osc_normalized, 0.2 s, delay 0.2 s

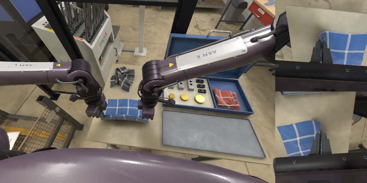R 348 -10 112, -9 0 -100, -100 0 9, 2. L 338 226 84, -9 -1 -100, 100 0 -9, 3. Base. Head 7 56. Camera 126 10 647, 56 7 -83, 12 -99 0

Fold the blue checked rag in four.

[0.103, 0.001, -0.069, -0.009, 0.101, 0.000, 1.00, 0.075, 0.005, -0.033, -0.007, 0.099, 0.002, 0.91, 0.000, 0.000, 0.000, 0.000, 0.000]
